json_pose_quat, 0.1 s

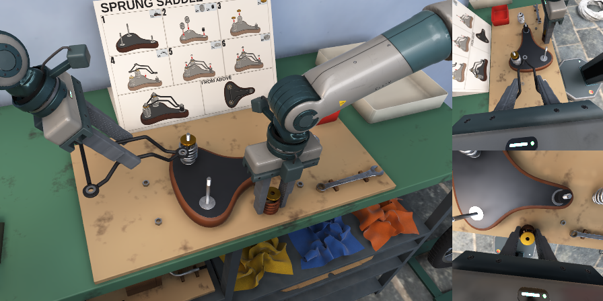R 483 -93 38, 0 0 -100, -1 -100 0, 39. L 599 155 162, -1 -58 -82, -100 0 1, 50. Base. Camera 109 207 676, 61 -31 -73, -38 -92 8
{"right": {"position": [0.483, -0.093, 0.038], "rotation": [0.001, 1.000, -0.003, -0.002], "gripper": 0.039}, "left": {"position": [0.599, 0.155, 0.162], "rotation": [0.216, 0.674, -0.674, 0.211], "gripper": 0.050}, "base": [0.000, 0.000, 0.000]}

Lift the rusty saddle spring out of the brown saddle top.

{"right": {"gripper": 0.058}, "left": {"rotation": [0.215, 0.674, -0.674, 0.211], "gripper": 0.040}}
